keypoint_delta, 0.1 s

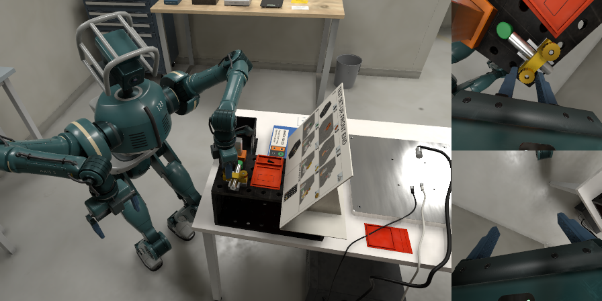R -340 755 533, 0 100 0, 68 0 73, 110. L -29 765 730, 0 100 0, 28 0 -96, 35. Base. Camera 1022, -3 68 73, 100 4 0

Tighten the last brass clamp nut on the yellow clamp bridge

R500500500 L500499500498500538502500462 B500500500
